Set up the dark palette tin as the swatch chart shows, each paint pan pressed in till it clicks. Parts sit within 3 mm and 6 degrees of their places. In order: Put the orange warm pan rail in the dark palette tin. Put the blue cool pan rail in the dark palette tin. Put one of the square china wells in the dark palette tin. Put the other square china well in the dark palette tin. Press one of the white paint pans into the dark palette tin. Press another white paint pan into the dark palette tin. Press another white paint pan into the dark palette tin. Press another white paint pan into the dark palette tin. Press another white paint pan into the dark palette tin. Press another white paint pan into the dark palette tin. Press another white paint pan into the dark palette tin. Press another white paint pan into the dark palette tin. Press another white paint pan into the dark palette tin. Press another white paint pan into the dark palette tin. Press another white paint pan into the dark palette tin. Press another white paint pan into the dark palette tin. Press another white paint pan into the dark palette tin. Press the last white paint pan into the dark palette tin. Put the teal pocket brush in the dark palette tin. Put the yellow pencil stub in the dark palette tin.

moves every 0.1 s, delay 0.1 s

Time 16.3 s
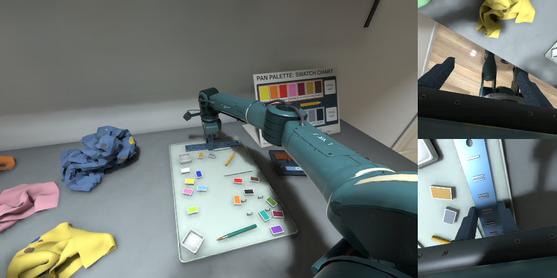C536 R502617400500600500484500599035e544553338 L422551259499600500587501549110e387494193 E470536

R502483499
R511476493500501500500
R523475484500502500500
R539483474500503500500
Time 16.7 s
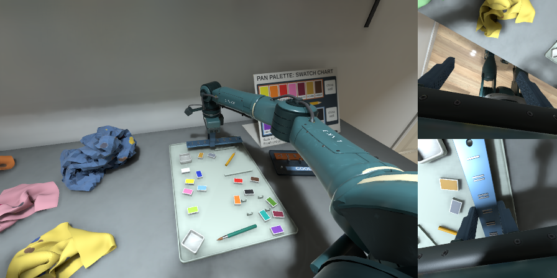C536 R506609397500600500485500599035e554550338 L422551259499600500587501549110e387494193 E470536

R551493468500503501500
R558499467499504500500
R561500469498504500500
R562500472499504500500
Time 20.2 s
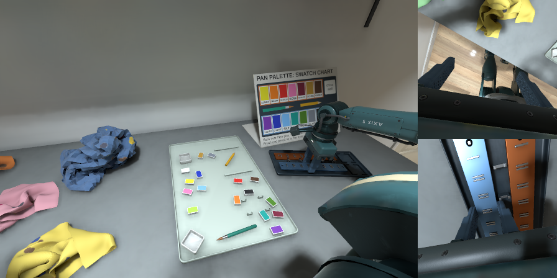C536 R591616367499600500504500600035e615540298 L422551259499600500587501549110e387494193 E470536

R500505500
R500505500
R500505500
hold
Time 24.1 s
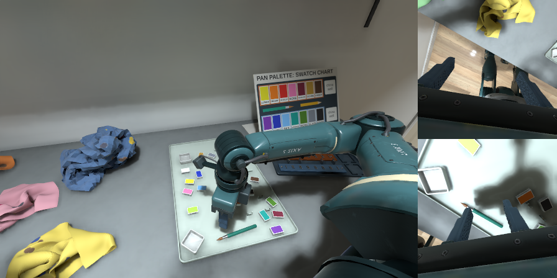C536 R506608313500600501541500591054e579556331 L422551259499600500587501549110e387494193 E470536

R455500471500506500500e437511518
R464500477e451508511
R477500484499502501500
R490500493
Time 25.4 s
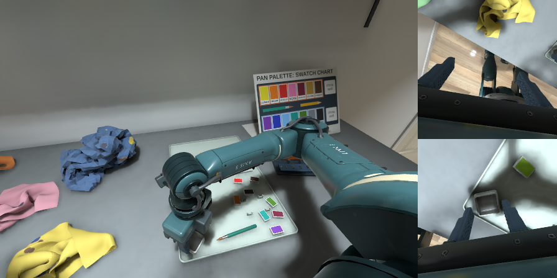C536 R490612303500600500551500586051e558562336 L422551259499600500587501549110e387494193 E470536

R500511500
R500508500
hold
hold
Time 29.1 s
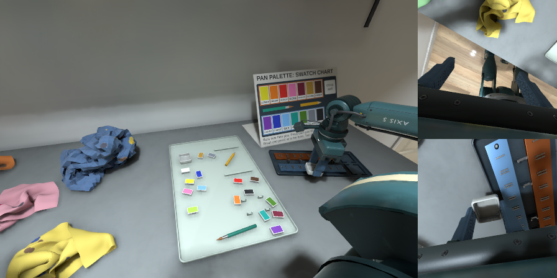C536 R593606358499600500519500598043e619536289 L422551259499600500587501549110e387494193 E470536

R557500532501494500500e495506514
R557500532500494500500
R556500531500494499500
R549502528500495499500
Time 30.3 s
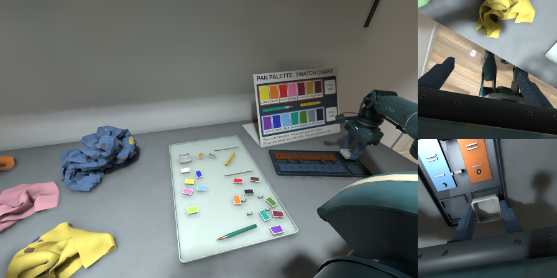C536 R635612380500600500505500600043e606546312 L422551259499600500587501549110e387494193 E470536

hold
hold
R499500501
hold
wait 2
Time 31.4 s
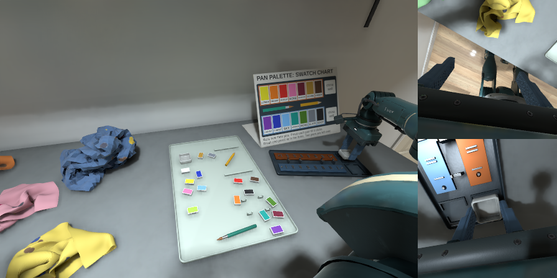C536 R634614380500600500505500600043e606547312 L422551259499600500587501549110e387494193 E470536

R500505500
R499504500
R500504500
R500506501
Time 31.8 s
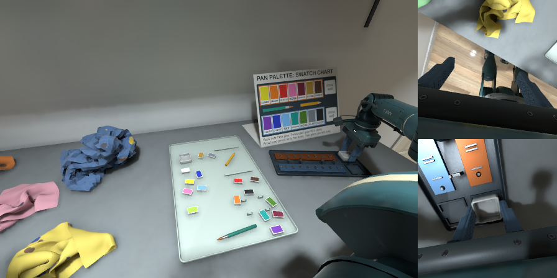C535 R635615380500600500505500600043e606547312 L422551259499600500587501549110e387494193 E470536

R500501500
hold
hold
hold
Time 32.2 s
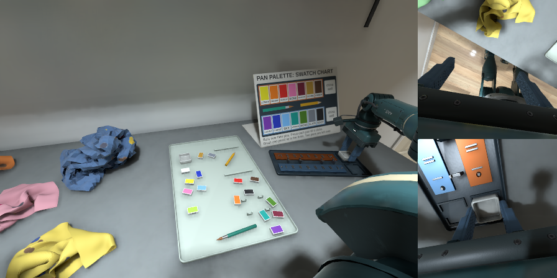C535 R634615380500600500505500600043e606547312 L422551259499600500587501549110e387494193 E470536

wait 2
R500499501
R500498501
R499498500
hold
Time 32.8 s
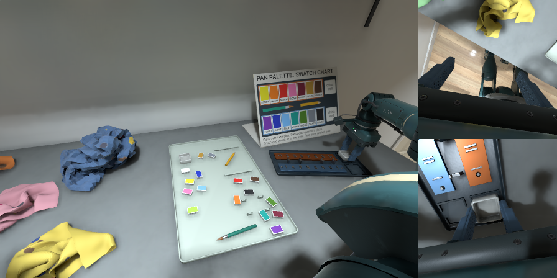C536 R634614380500600500505500600043e606547312 L422551259499600500587501549110e387494193 E470536

hold
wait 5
R500501500
R500503500
R500504500
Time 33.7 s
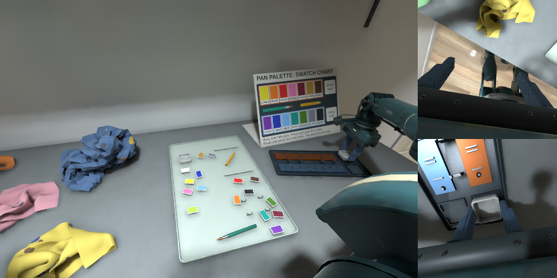C536 R634614380500600500505500600043e606547312 L422551259499600500587501549110e387494193 E470536

R500504500
R500505500
R500505500
R500505500
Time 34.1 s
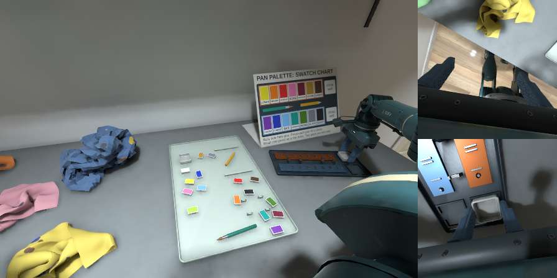C535 R634616381500600500505500600043e606547312 L422551259499600500587501549110e387494193 E470536

hold
R500501500
hold
hold
hold
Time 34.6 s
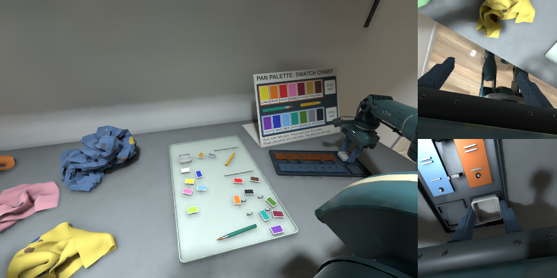C535 R634616381500600500505500600043e606547312 L422551259499600500587501549110e387494193 E470536

R500501500500500500500
hold
R500501499500500500510
R500501499500500500506
R500501501500500500500
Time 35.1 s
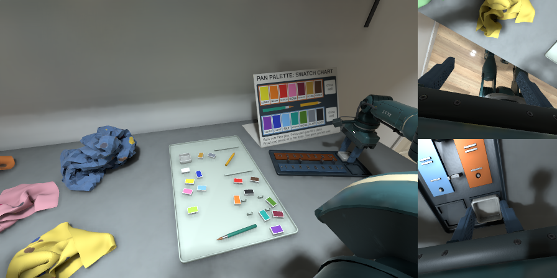C535 R634616380500600500505500600052e607547311 L422551259499600500587501549110e387494193 E470536

hold
R501497502
R501489502
R492481501
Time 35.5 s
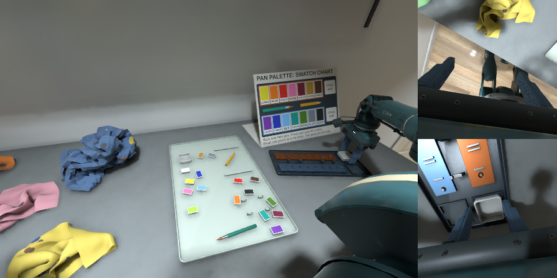C536 R634615380500600499504501600052e606547312 L422551259499600500587501549110e387494193 E470536

R477479499500499500500
R460484499500498500500
R446493499500498500500
R437499498500497500506
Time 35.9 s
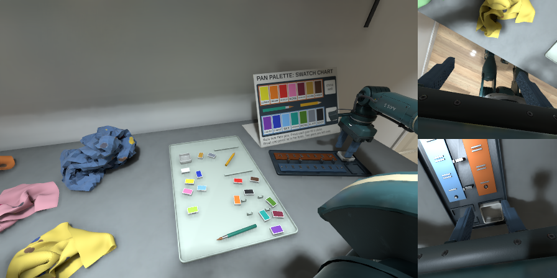C536 R622608380500600500503500600049e611543306 L422551259499600500587501549110e387494193 E470536

R434500498500497500500
R434500499500497501500
R434501499500497501500
R434501498499496501500
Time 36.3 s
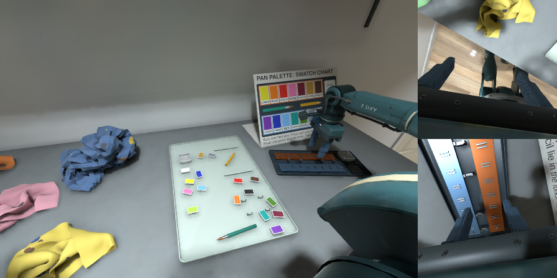C536 R594607380500600501498499600055e610544307 L422551259499600500587501549110e387494193 E470536

R434500498499496500500
R434500499500496500500
R434500499500496501500e479507522
R434500499500497501500e475505524
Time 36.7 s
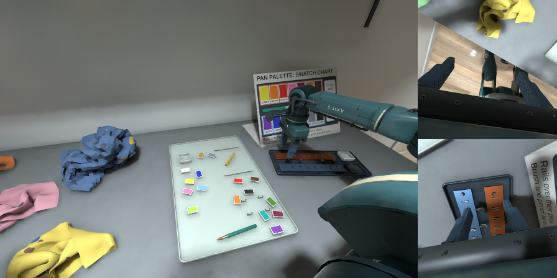C536 R566608379500600500493500600055e602547316 L422551259499600500587501549110e387494193 E470536

R435500499500497500500
R435501498500496500500
R435500498500496500500
R435500499500496500500
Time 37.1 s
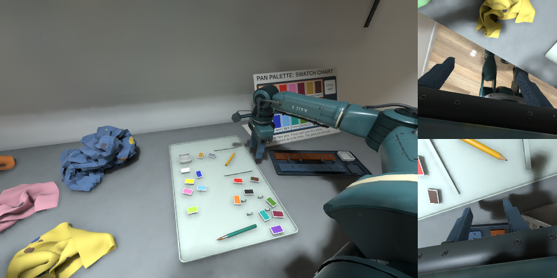C536 R538608379500600500487500599055e588550327 L422551259499600500587501549110e387494193 E470536

R435500499500496500500
R434500499500497501500
R435500499501497501500
R436500499501497500500
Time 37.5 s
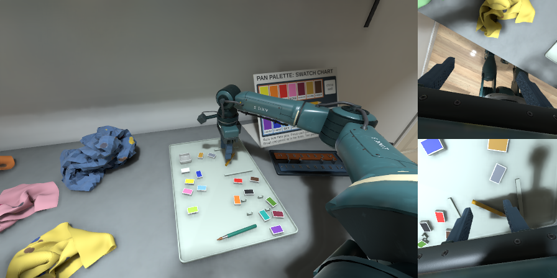C536 R509608379500600500483500598055e568553336 L422551259499600500587501549110e387494193 E470536

R436500499500497500500
R444500499500497500500
R458500499
R474500499501499501500
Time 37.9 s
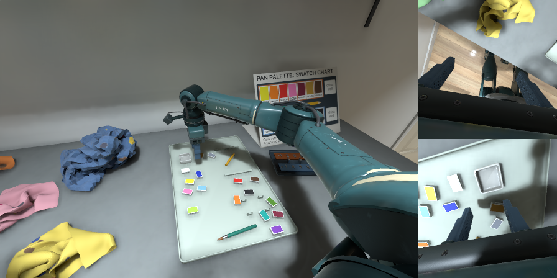C536 R484608378501600499478501598055e546553338 L422551259499600500587501549110e387494193 E470536

R489500500
hold
hold
hold
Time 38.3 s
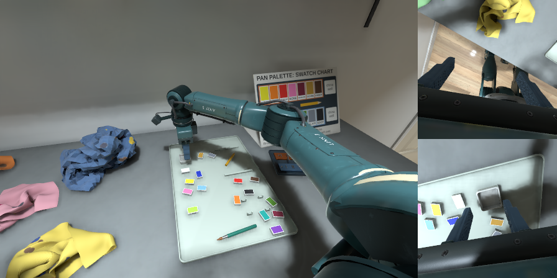C536 R479608378500600500478500598055e544553338 L422551259499600500587501549110e387494193 E470536

R498506501500499500500
R496512502500498500500
R496515502500498500500
R498515502500498500500
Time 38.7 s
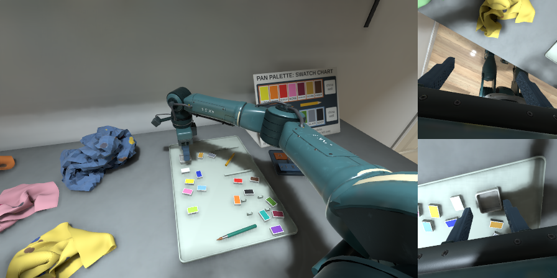C536 R479611379500600500476500597055e542555338 L422551259499600500587501549110e387494193 E470536

R499513501
R500510501
R500505500
hold
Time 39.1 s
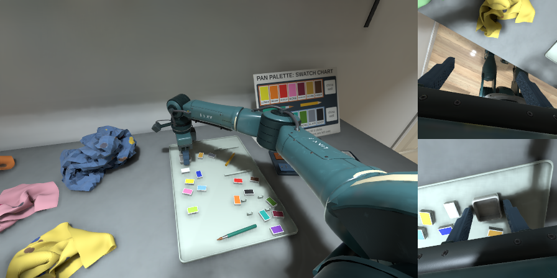C536 R478616379500600500475500597055e541557337 L422551259499600500587501549110e387494193 E470536

hold
R500500500500500500478
hold
hold
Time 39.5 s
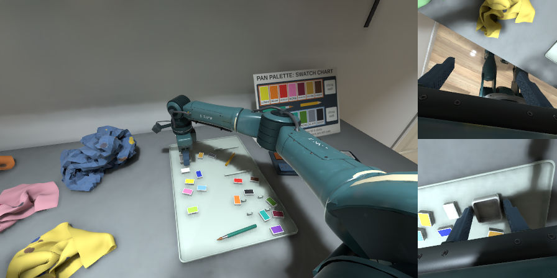C536 R478616379500600500475500597049e541557337 L422551259499600500587501549110e387494193 E470536

hold
hold
hold
R500491500
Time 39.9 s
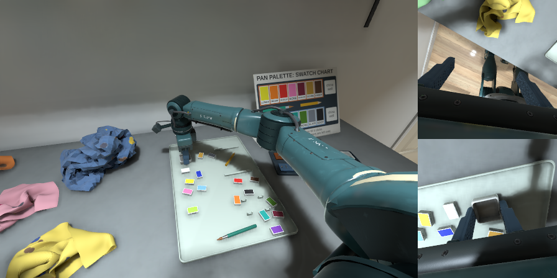C536 R478616379500600500475500597043e541557337 L422551259499600500587501549110e387494193 E470536

R502483500
R514477499500501500500
R530478497
R549485496500502500500
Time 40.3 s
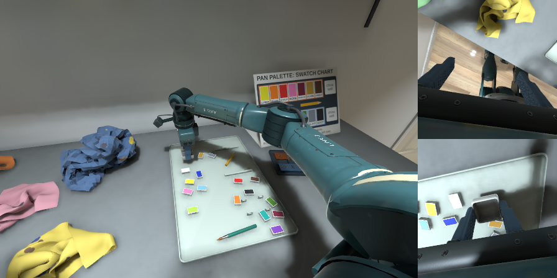C536 R484608378500600500475500597043e549553338 L422551259499600500587501549110e387494193 E470536

R561494495499503500500
R567500494499504500500
R569501494499504500500
R568500494499504500500
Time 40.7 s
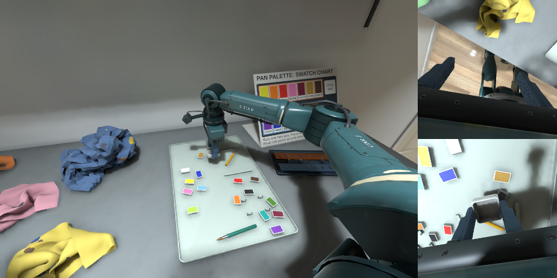C536 R512606376499600501480499598043e574552333 L422551259499600500587501549110e387494193 E470536

R568500494499504499500
R568501494500504499500
R568501494500504500500
R568500494499504500500
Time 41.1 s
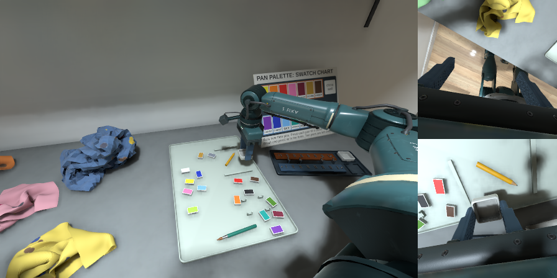C536 R541606373500600501486499599043e596549321 L422551259499600500587501549110e387494193 E470536

R567500494499504500500
R567500494500504500500
R567500495500504500500
R568499495500504499500
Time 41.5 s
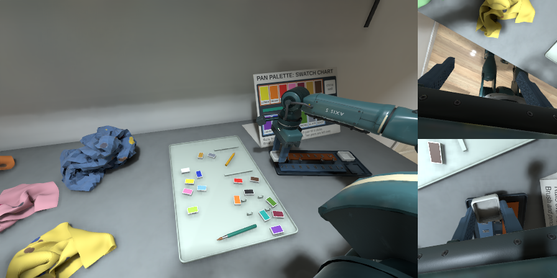C536 R570606371499600500492500600043e610543307 L422551259499600500587501549110e387494193 E470536

R567500494500504499500
R568500494500504500500
R568500495500504500500
R568500495500504500500e509494483
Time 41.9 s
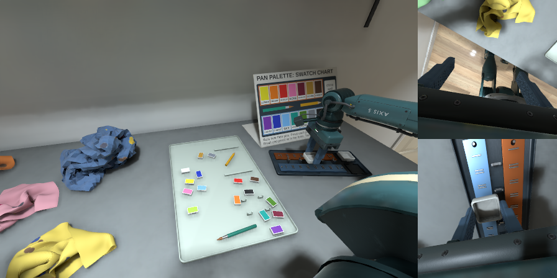C536 R599606368500600500498500600043e617538296 L422551259499600500587501549110e387494193 E470536

R567500495500504500500e506497487
R565501494500503500500e504499492
R563505494499503499500
R544512497500502499500
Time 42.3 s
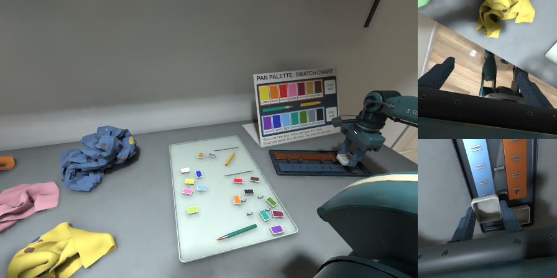C536 R628607365499600500503500600043e618537292 L422551259499600500587501549110e387494193 E470536

R524519499500502499500
R509514499
R503505499
R500500500
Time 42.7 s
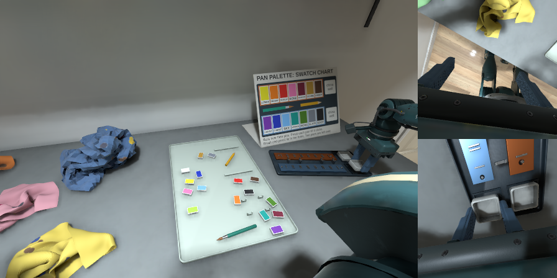C536 R634612365500600500505500600043e618538294 L422551259499600500587501549110e387494193 E470536

hold
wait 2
R500501501
R500502503500499500500
R500504504
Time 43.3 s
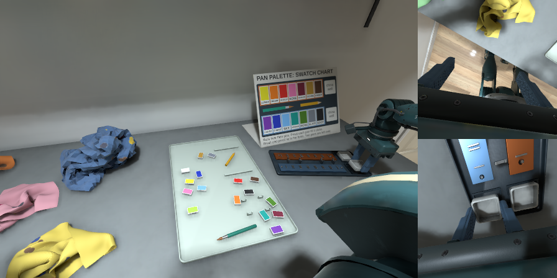C536 R634613365500600500504500600043e617538295 L422551259499600500587501549110e387494193 E470536

R500505502
R500505500
R500504500
R500504500
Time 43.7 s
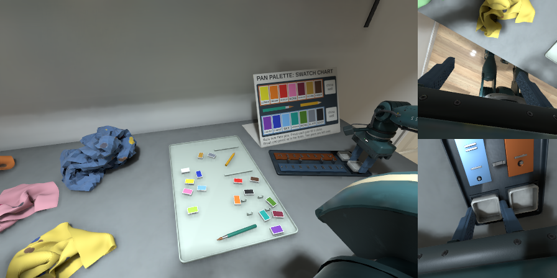C536 R634615366500600500504500600043e617539296 L422551259499600500587501549110e387494193 E470536

R500505500
R500505500
R500505500
R500505500
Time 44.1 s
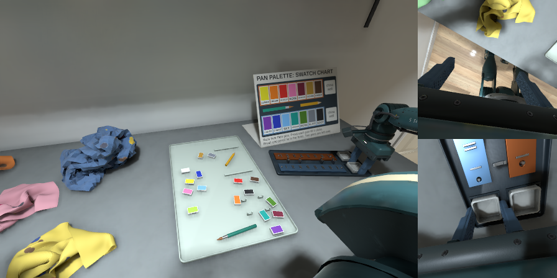C535 R634616366500600500504500600043e617539296 L422551259499600500587501549110e387494193 E470536

R500501500
hold
hold
hold
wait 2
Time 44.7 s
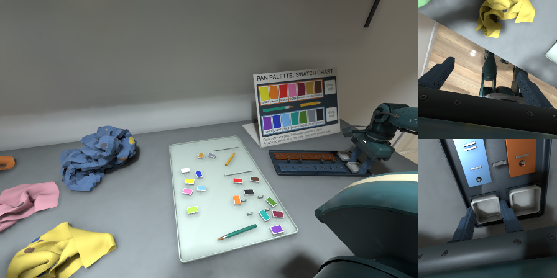C535 R634616366500600500504500600043e617539296 L422551259499600500587501549110e387494193 E470536

R500501500500500500510
R500501500500500500506
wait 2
R500500499
R500493499
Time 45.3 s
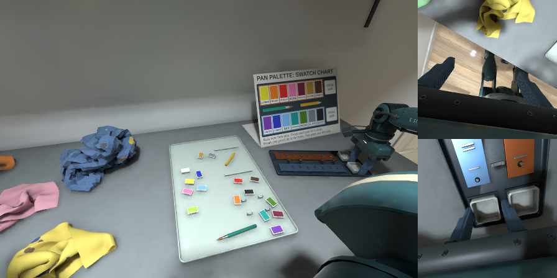C536 R634616366500600500504500600048e617539296 L422551259499600500587501549110e387494193 E470536

R498485498
R486481497
R470484495
R454490494500501500500
